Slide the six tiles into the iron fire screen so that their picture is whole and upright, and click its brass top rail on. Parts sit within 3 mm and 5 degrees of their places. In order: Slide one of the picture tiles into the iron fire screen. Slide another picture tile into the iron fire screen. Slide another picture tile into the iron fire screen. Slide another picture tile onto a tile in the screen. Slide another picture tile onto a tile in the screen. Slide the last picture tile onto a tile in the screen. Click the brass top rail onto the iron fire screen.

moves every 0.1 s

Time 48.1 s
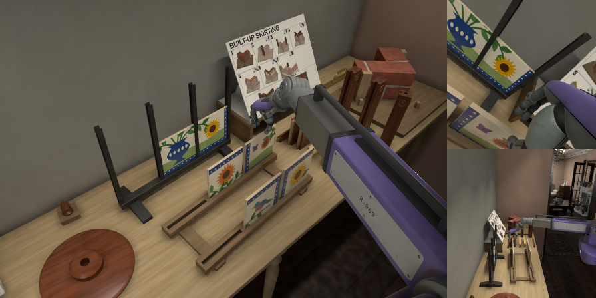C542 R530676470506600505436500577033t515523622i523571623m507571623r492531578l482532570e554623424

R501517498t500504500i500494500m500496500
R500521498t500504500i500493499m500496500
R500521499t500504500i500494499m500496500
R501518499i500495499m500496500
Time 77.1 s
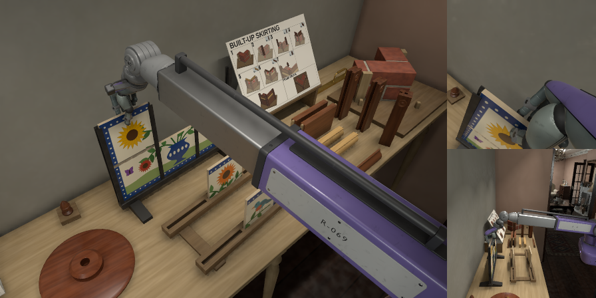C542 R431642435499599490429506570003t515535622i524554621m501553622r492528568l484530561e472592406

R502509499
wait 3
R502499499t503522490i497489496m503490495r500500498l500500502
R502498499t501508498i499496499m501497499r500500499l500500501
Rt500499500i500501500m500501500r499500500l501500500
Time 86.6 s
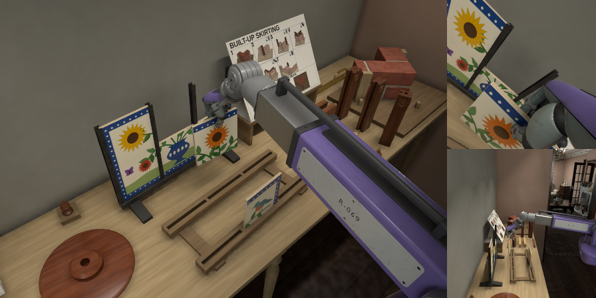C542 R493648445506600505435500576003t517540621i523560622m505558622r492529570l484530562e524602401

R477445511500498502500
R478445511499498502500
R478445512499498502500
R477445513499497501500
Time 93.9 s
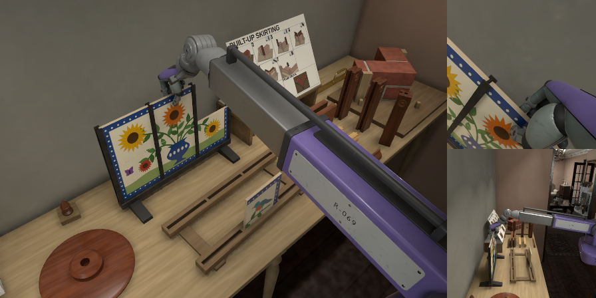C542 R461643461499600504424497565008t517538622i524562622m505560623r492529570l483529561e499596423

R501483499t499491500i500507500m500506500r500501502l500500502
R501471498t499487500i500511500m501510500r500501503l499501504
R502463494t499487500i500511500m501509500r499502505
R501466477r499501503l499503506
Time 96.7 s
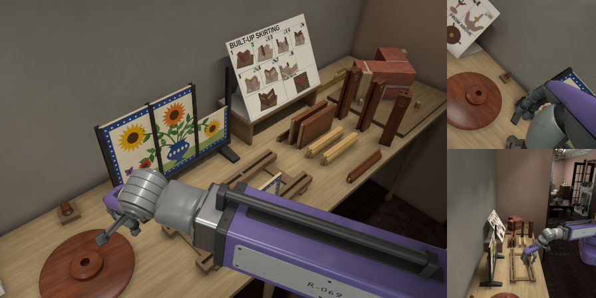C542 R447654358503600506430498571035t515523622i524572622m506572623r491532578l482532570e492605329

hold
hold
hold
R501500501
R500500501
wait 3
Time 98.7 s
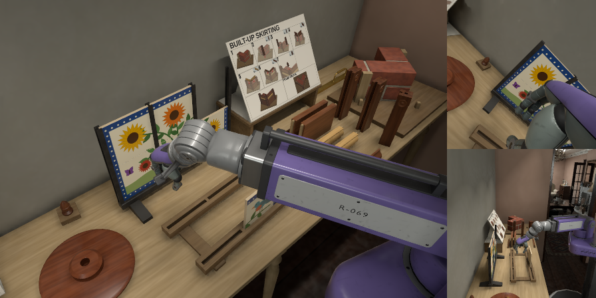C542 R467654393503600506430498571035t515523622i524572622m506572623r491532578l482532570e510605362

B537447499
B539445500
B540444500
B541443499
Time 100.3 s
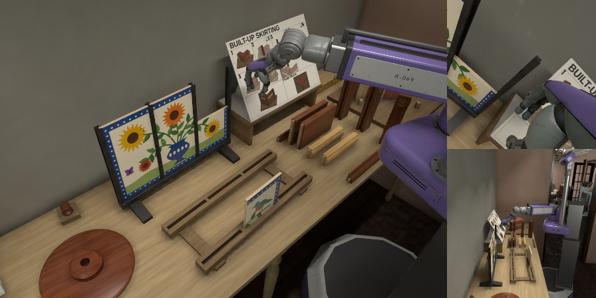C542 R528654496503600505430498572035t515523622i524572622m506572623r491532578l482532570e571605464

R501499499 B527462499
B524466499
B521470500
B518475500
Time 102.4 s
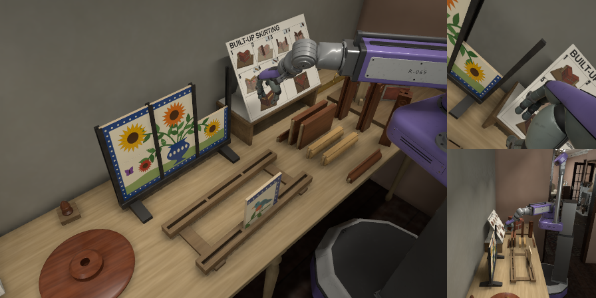C542 R536659486505600506432499574035t515523622i524572622m506572623r491532578l482532570e580610462

R499509442499501500500
R499509442499501500500
R499510443
R498510443499501500500
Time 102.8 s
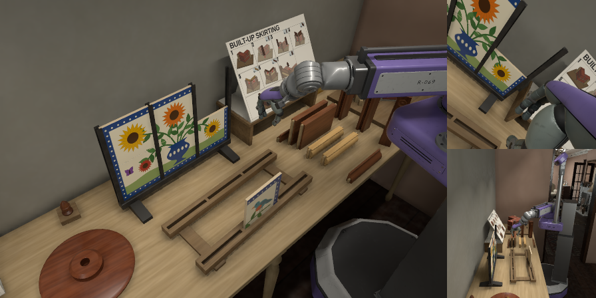C542 R535663462505600506433499575035t515523622i524572622m506572623r491532578l482532570e579613444

R497509442
R495509443499501499500
R493510443500501499500
R491510444500501499500
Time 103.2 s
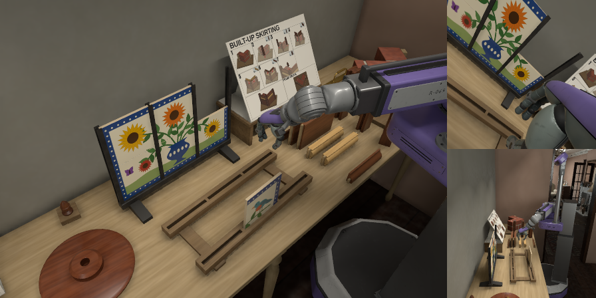C542 R533668439506600506435499576035t515523622i524572622m506572623r491532578l482532570e576616425

R492509446499501499500
R493508451499501499500
R495507458499501499500
R496508467
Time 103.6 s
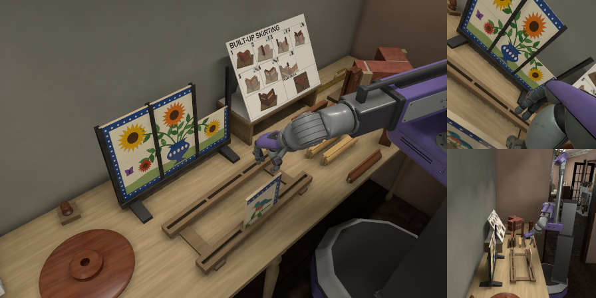C542 R530671419507600506436499577035t515523622i524572622m506572623r491532578l482532570e571619407

R498509475499501500500
R499509485
R500508493
hold
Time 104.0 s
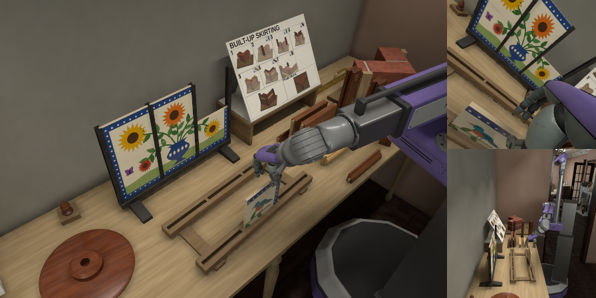C542 R529675412507600506437500577035t515523622i524572622m506572623r491532578l482532570e569622401

hold
hold
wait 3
R500499502
hold
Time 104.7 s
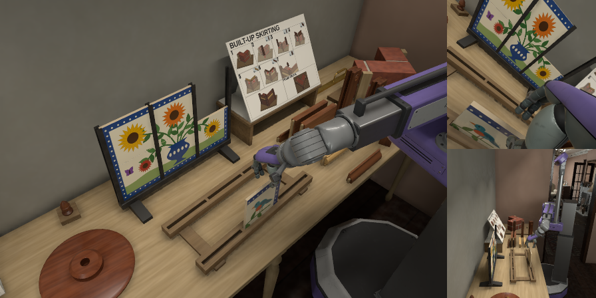C542 R529675412507600505437500577035t515523622i524572622m506572623r491532578l482532570e569622401

hold
hold
R500504501t500501500i500501500m500499500
R500510500t500504500i500498500m500495500
R500517500
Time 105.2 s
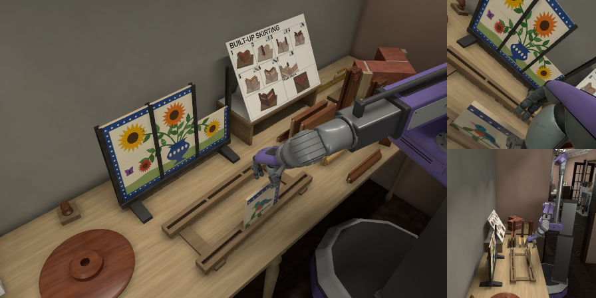C542 R529677412507600505437500577033t515524622i524573622m506571623r491532578l482532570e569624401

R500521501t500504500m500495500
R500521501t500504500i500498500m500495500
R500519501i500498500m500495500
R501513501t500503500m500495500
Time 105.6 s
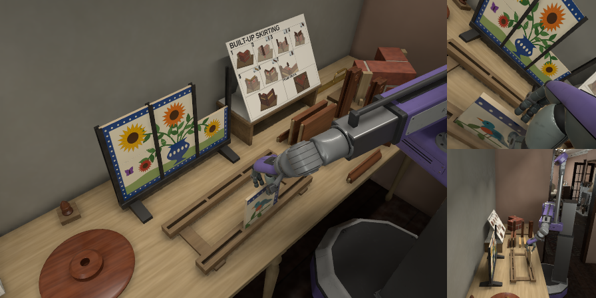C542 R529686412507600505437500577023t516529622i524570622m506564623r491532578l482532570e569631401

R501508501t499503500i500498500m500495500
R500503501500500500500t499504500m500495500
Ri500498500m500495500
R501499501t500504500m500495500
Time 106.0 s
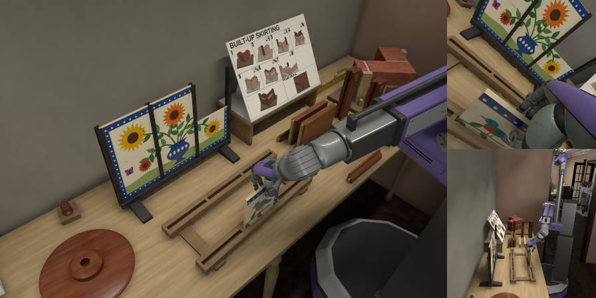C542 R529688412507600506437500577015t515532622i524568622m506558623r491532578l482532570e568633401

Rt500504500i500498500m500495500
Rt500504500m500499500
Rt500499500i500498501
Ri500498500m500500499
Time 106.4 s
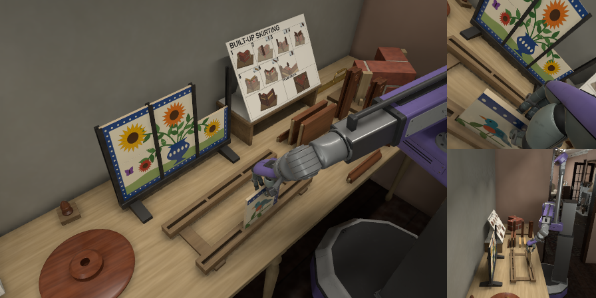C542 R529688412507600506437500577012t515534622i524566623m506557624r491532578l482532570e568633401

Ri500496500
Ri500495499
hold
Ri500497500
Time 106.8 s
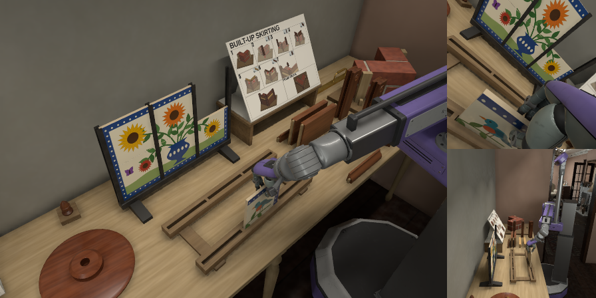C542 R529688412507600506437500577011t515532622i524561622m506557623r491532578l482532570e568633401

hold
hold
Ri500498500
Ri500496499
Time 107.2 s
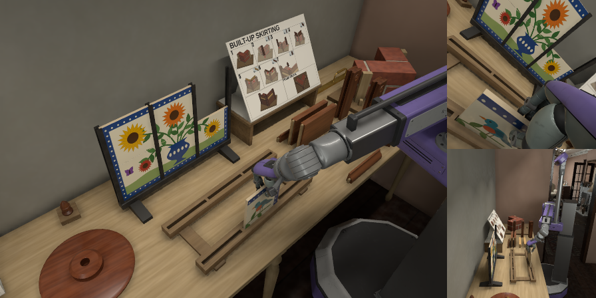C542 R529688412507600506437500577010t515532622i524559622m506557623r491532578l482532570e568633401

Ri500496499
Ri500496499
Ri500497499
Ri500497499
Rt501507498i499499500m500497499l501500500
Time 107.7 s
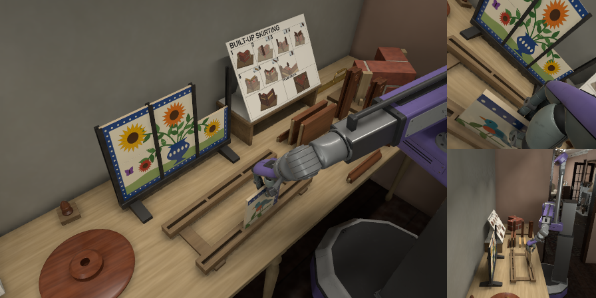C542 R529688412507600506437500577008t515532622i524554621m506556623r491532578l482532570e568633401

Rt502518493i498495498m499492496r500499496l501500497
Rt503527488i497489496m499487494l502499496
Rt503527488i497487495m499486493r500499496
Rt504525488r500499496l502500496
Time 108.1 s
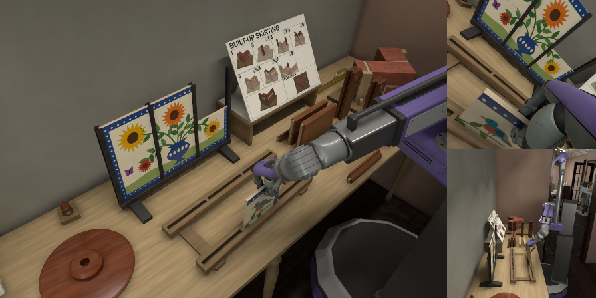C542 R529688412507600506437500577004t515536621i522554621m508555622r492531575l483531566e568633401

Ri498487495r500499496l502499496
Rt504525488r500499496
Rm496486493r500499496l501499496
Ri497488495r500499496l501499501
R500499500m496487493
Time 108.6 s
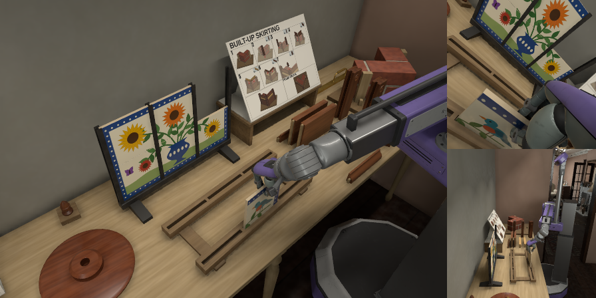C542 R529688412507600506437500577003t515536622i524553621m508555622r492529571l484530561e568633401

hold
hold
Rm500486492
hold
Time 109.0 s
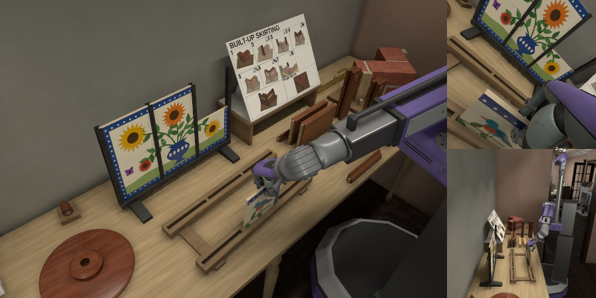C542 R529688412507600506436500577004t514536621i522553621m503555622r492529571l484529562e568633401

hold
hold
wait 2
R501492501
R501483501
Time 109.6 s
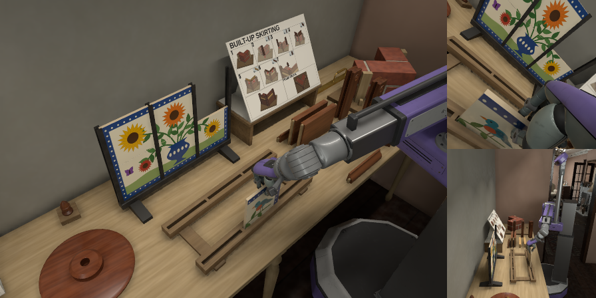C542 R529687412507600506436500577004t514535622i522553621m501554622r492529571l484529562e569632401

R501470501
R500459503
R497448507
R494444513
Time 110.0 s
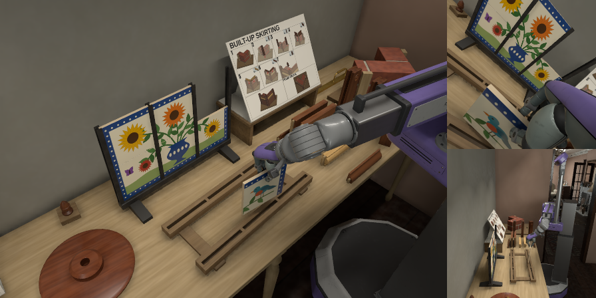C542 R528670413507600505436500577003t516535622i523554621m502552621r492529571l484529562e569620402

R489446523500499501500
R485451533
R483456539500499501500
R482458540499499501500
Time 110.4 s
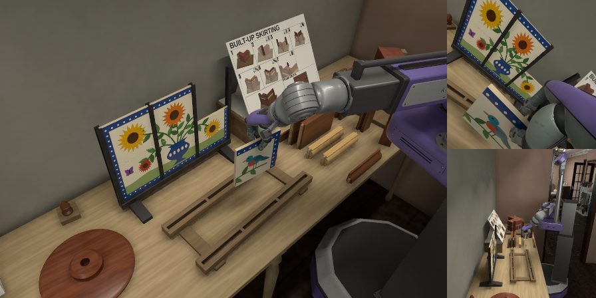C542 R522651426506600505435500576003t516535622i523554621m502552621r492529571l484529562e564604411

R482458540499498501500
R482457539
R482456540500499501500
R482457540500499502500
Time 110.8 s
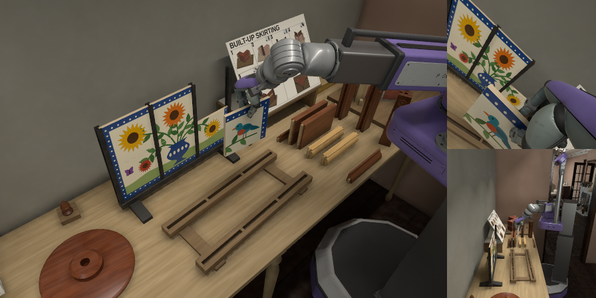C542 R514635441505600504434501575003t516535622i523554621m502552621r492529571l484529562e558590425

R482458541500498502500
R481458541
R481458540500499501500
R482458540500499501500
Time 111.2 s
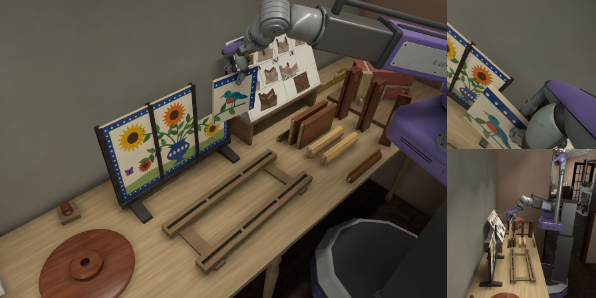C542 R506619457504600503432500574003t516535622i523554621m502552621r492529571l484529562e551577438

R483457539500498501500
R483457539500498501500
R482459540
R481464541499499502500
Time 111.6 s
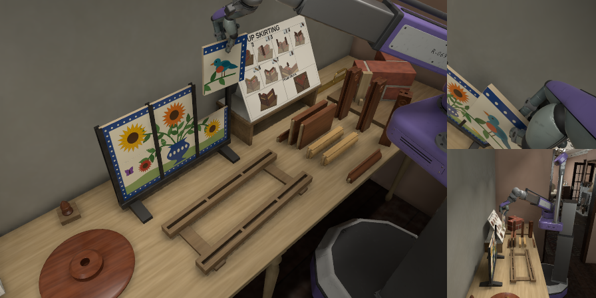C542 R499603473503600503431500572003t516535622i523554621m502552621r492529571l484529562e544563452

R481472540499498502500
R482479537500498503500
R485489531
R488495524500499502500
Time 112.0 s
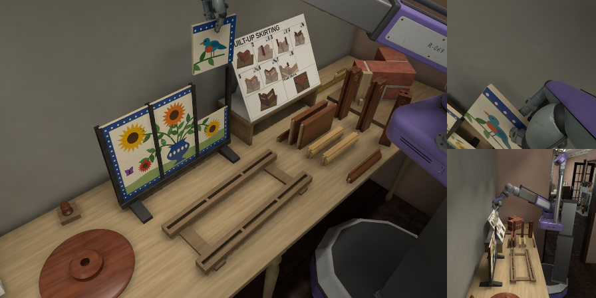C542 R491597487501600502429499571003t516535622i523554621m502552621r492529571l484529562e538556465

R492501516
R496503508
R500504503
R502502500
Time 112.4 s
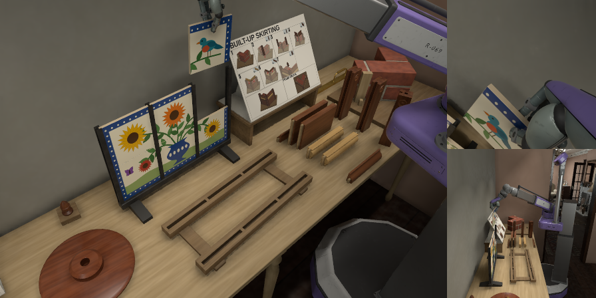C542 R489599490500600502429499570003t516535622i523554621m502552621r492529571l484529562e536557469

R502501500500500501500
R501500500
R501500500
hold
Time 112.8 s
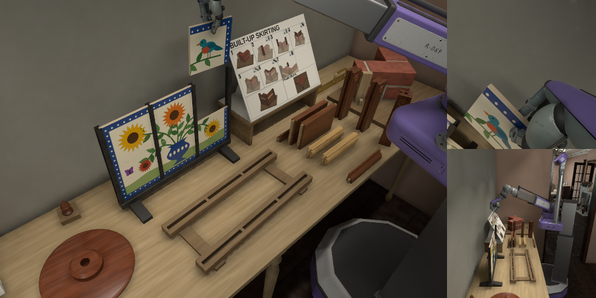C542 R489600490499600502429498570003t516535622i523554621m502552621r492529571l484529562e536558469

hold
hold
hold
hold
R502497499
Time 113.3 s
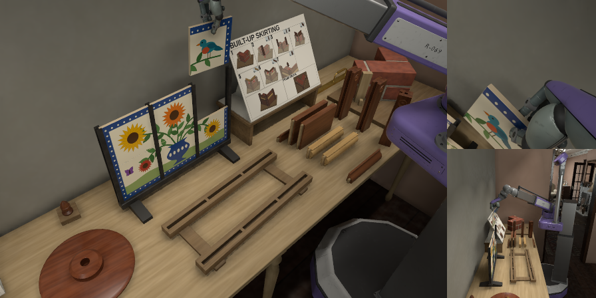C542 R489600490499600502429498570003t516535622i523554621m502552621r492529571l484529562e536558469

hold
hold
R502498500
hold
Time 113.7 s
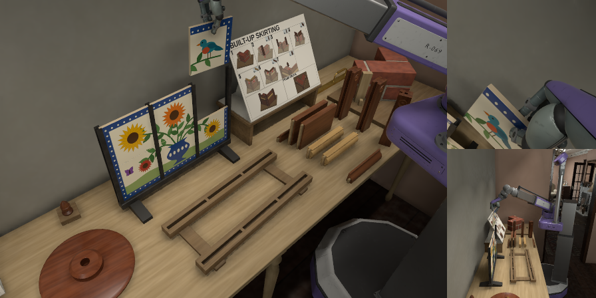C542 R490600489499600502429498570003t516535622i523554621m502552621r492529571l484529562e536558469

hold
R501499500499499500500
R501501501497496499500
R501503502495494498500
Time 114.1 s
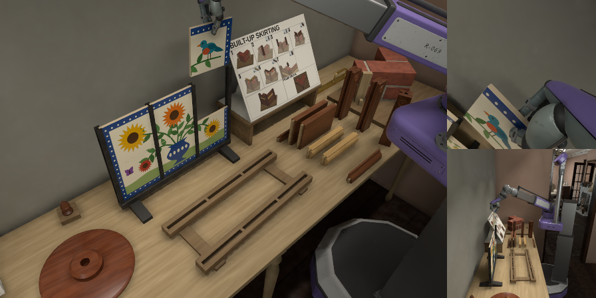C542 R490601490500600499426501568003t516535622i523554621m502552621r492529571l484529562e536559470

R501503502495494498500
R501501502496496499500
R501501501497498499500
R501502501
